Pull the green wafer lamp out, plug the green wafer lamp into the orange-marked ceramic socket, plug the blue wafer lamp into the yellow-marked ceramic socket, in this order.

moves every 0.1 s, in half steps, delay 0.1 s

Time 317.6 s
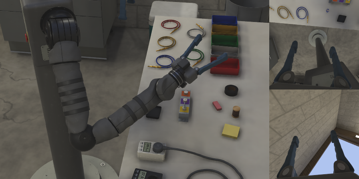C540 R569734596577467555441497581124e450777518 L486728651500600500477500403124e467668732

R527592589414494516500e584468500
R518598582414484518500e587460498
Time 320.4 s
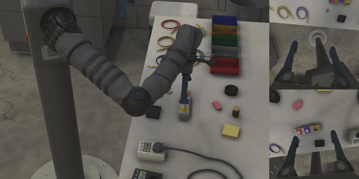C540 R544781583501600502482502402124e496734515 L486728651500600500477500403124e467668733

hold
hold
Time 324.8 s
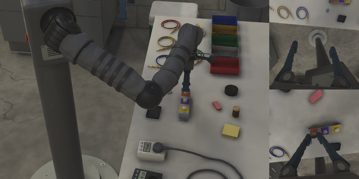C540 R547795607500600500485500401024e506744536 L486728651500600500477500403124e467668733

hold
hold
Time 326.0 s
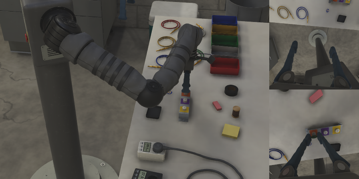C540 R548798607500600496486496401024e507744538 L486728651500600500477500403124e467668733

R500514500
R500516500
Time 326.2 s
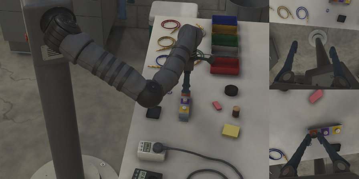C540 R548798607500600496486496401024e507745538 L486728651500600500477500403124e467668733

R500516500
hold
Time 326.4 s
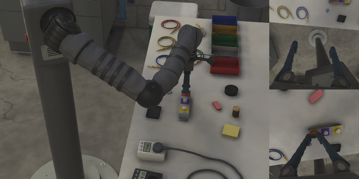C540 R548799607500600496486496401024e507745538 L486728651500600500477500403124e467668733

hold
R500504500
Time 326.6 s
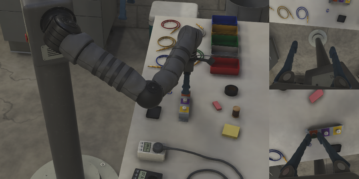C540 R548799607500600496486496401024e506745538 L486728651500600500477500403124e467668733

hold
hold
R500500500
hold
hold
hold
R500500500500500500512
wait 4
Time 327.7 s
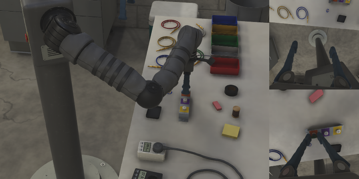C540 R548799607500600496486496401024e506745538 L486728651500600500477500403124e467668733

hold
R500498500
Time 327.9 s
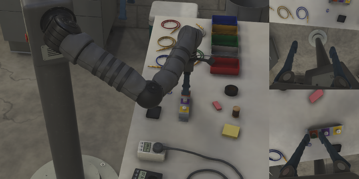C540 R548799607500600496486496401036e506745538 L486728651500600500477500403124e467668733

R500472500
R500442500
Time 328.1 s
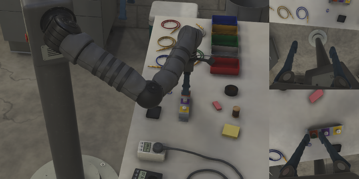C540 R548799607500600496486496401036e506745538 L486728651500600500477500403124e467668733

R500438500
R500460500
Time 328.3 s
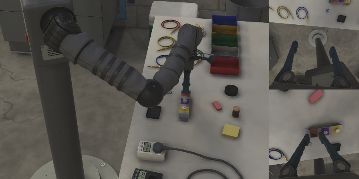C540 R548796607500600496486496401036e507743537 L486728651500600500477500403124e467668733

hold
R500496500
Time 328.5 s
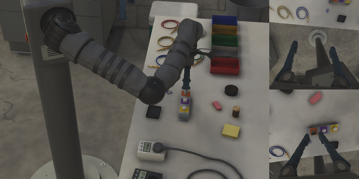C540 R548791607500600496486496401036e508740537 L486728651500600500477500403124e467668733

hold
hold
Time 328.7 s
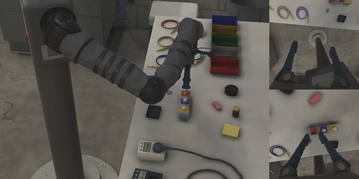C540 R548791607500600496486496401036e509740537 L486728651500600500477500403124e467668733

R494500503500486500475 L494500522500496500500
R489502508500472502500 L486500545500490500500
R481502516502450502500 L475500582500480500500
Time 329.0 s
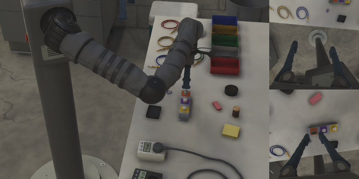C540 R547791607500600496488496401036e509740537 L486728652500600500477500403124e466668733

R474502521502434502500 L468500608500474500500
R470502522502422502500e492530510 L463500625500470500500
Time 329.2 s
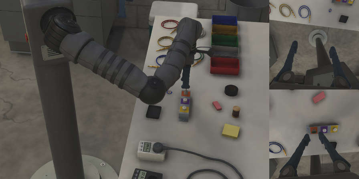C540 R546791608500600496499496400031e508740537 L484728657500600500482500402124e463669738

R468502524502418502500 L460500632500470500500
R468504524502416502500 L460500632500470502500
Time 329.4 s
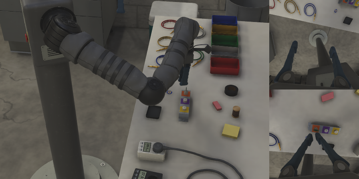C540 R544791610500600497521497402011e508742538 L481728667501600499490499401124e457670748

R468506524502418502500 L460500632502470502500
R466512525502418502500 L460498632502468502500
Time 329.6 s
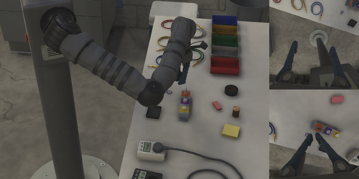C540 R541791611500600498544498410011e507745539 L478728678501600499499499400124e448672757

R466526523502418502500 L462500629502468502500
R466546525502416502500e474562521 L466500610502474502500
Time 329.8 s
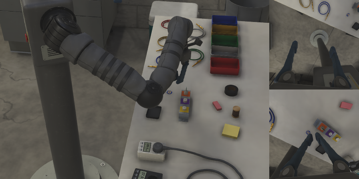C540 R538792614501600499564499423011e506748540 L474728689501600499508499400124e438674765

R468562524502420502500e464576527 L474500586502480502500
R473564519500430502500e462574527 L483500552502488502500
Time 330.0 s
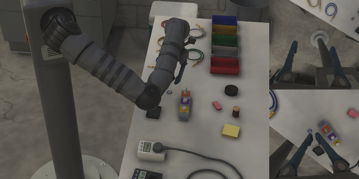C540 R535795616500600499581499441011e505752541 L471728700501600499516499401124e428676771

R478554514500446502500
R487536509500468500500 L498500509
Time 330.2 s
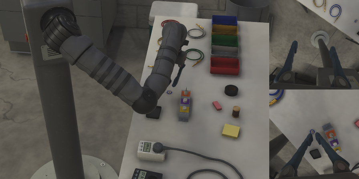C540 R533800617500600500592500460011e501758544 L469728705500600499521499402124e422678773

R494520503 L500500502
hold
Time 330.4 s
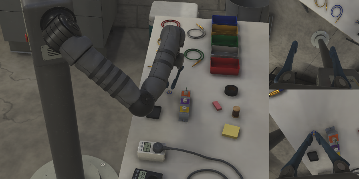C540 R531804618499600500596501471011e499762545 L469728706500600499522499402124e421678774

R500502500500498500500
hold
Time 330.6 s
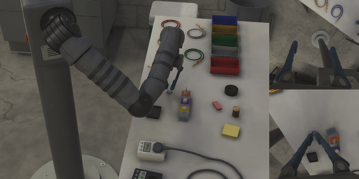C540 R531805618500600500596500473011e498763545 L469728706500600500522500402124e421678773

hold
hold
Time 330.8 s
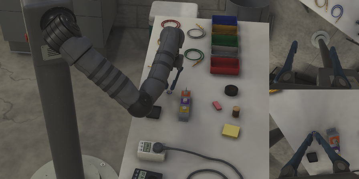C540 R531805618499600500596501474011e498763545 L469728706500600500522500402124e422678773

R500506500
R500516500
R500524500
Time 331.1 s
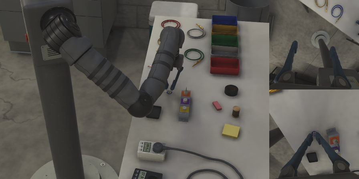C540 R531805618499600500597501474011e498763545 L469728706500600500522500402124e422678773

R500528500502500498500
R502528500
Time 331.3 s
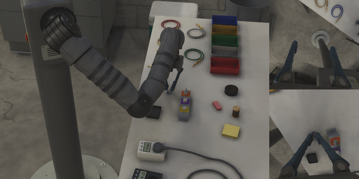C540 R531807618499600500597501474011e497765546 L469728706500600500522500402124e422678773

R500526500
R500522500500500500500
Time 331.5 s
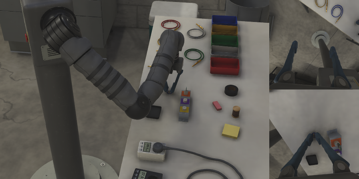C540 R531809618500600500597500474011e496767546 L469728706500600500522500402124e422678773

R500518500
R498518500500504500500
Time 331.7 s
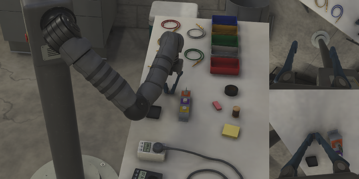C540 R531811618500600501597500474011e495768546 L469728706500600500522500402124e422678773

R498516500498508500500
R494512503498516500500
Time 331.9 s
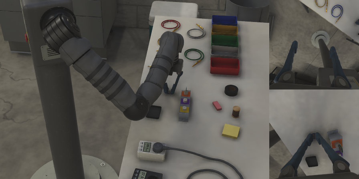C540 R531811618500600501596500474011e495768546 L469728706500600500522500402124e422678773

R491512506498524502500
R486512511500532502500
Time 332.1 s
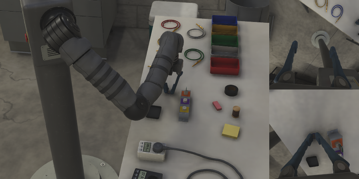C540 R531811618501600500595499470011e495767546 L469728706500600500522500402124e422678773

R482512514500540502500
R479512516500544500500
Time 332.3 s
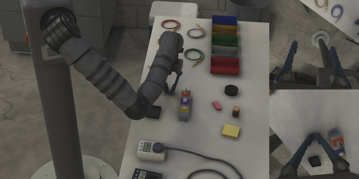C540 R531811619501600500593500462011e496767546 L469728706500600500522500402124e422678773

R479512516500548502500
R479512516500550502500
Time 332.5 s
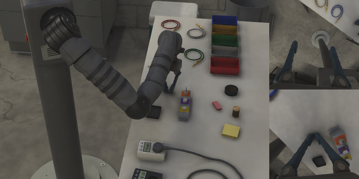C540 R530811620501600500587499451010e496766546 L469728706500600500522500402124e422678773

R479512516500550502500
R479512516500550502500
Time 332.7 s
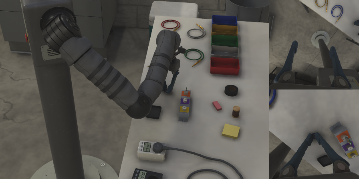C540 R528811621501600500580499440010e497765546 L469728706500600500522500402124e422678773

R478512514500550502500
R478512514500550502500
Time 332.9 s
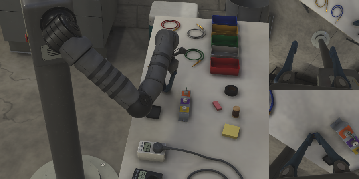C540 R527811623501600500570499429010e498765546 L469728706500600500522500402124e422678773

R478512514500548502500
R479512516500548502500
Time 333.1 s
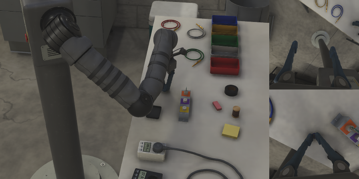C540 R526811624501600500560499420011e498764547 L469728706500600500522500402124e422678773

R479512516500550502500
R479512516500550502500
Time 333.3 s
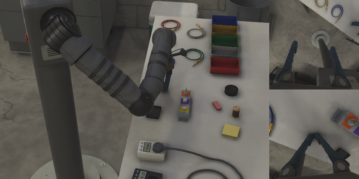C540 R524811625501600500548499412011e499763547 L469728706500600500522500402124e422678773

R478512514500550502500
R476512515500550502500
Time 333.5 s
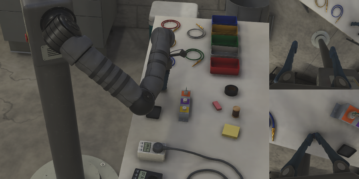C540 R523811626501600500535499406011e500762548 L469728706500600500522500402124e422678773

R476512515500550502500
R479512516500550502500
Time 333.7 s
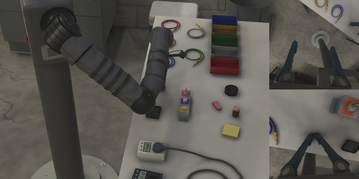C540 R522811627501600500521499402011e501762548 L469728706500600500522500402124e422678773

R479512516500550502500
R479512516500548502500
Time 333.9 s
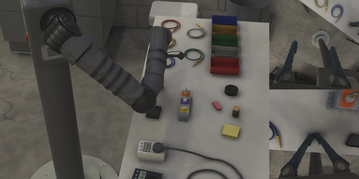C540 R520811628501600499507499400011e502761549 L469728706500600500522500402124e422678773

R478512514502548502500
R476512515503550504500
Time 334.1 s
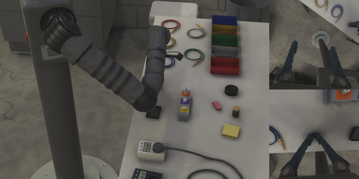C540 R519811630502600499493499400011e502760549 L469728706500600500522500402124e422678773

R476512515502550502500
R477512517501550504500
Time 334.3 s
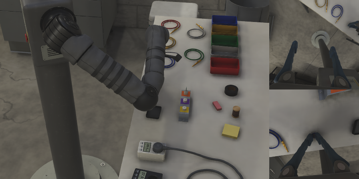C540 R518811631502600499480500402010e503759550 L469728706500600500522500402124e422678773

R477512517500550502500
R479512516500550502500
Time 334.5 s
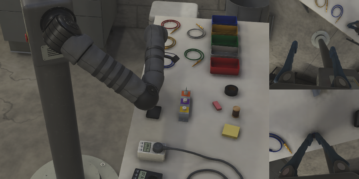C540 R516811632501600499466500406010e504759551 L469728706500600500522500402124e422678773

R478510514502550502500
R478512514502550502500
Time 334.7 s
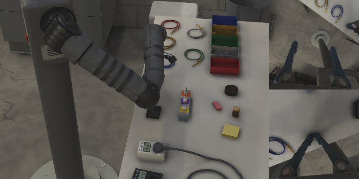C540 R515811633501600499453500412010e505758552 L469728706500600500522500402124e422678773

R478512514500550502500
R478512514500550502500
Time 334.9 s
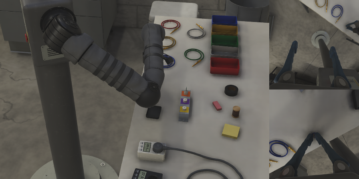C540 R514811634501600500441501419010e505757552 L469728706500600500522500402124e422678773

R478512514500550502500
R478512514500550502500
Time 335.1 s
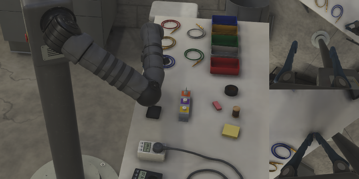C540 R512811636501600499430500429010e506757553 L469728706500600500522500402124e422678773

R479512516500550502500
R477512517500548502500
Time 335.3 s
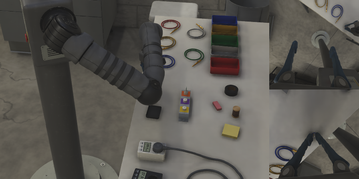C540 R511811637501600499418501442010e507756555 L469728706500600500522500402124e422678773

R477512517500548502500
R478512514500548502500
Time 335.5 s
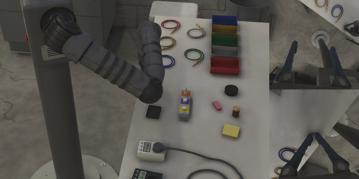C540 R510811638501600499413501451010e508755555 L469728706500600500522500402124e422678773

R480510514500550502500
R478510514500550502500
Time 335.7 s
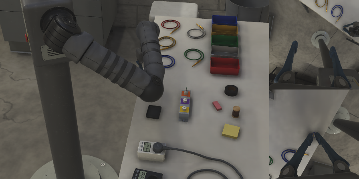C540 R508811639501600499407501463010e508755557 L469728706500600500522500402124e422678773

R478510514500550502500
R478512514500548502500
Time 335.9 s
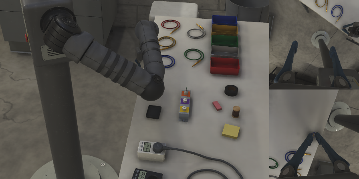C540 R507811641501600499402501480011e509753558 L469728706500600500522500402124e422678773

R480510512500544502500
R483512509500536502500
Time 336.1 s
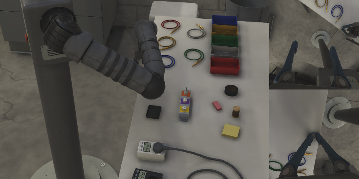C540 R506811642501600499400501491010e510753559 L469728706500600500522500402124e422678773

R487512507500526502500
R489512504500516502500
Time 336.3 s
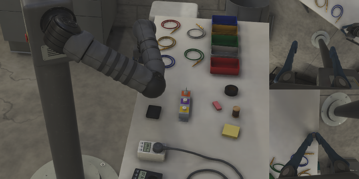C540 R504811643501600499400501502010e510753560 L469728706500600500522500402124e422678773

hold
R494510501500504502500
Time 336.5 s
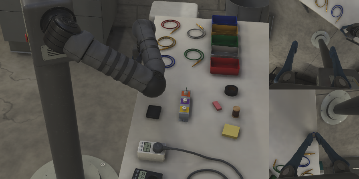C540 R504811643501600500400501508010e510752560 L469728706500600500522500402124e422678773

hold
hold
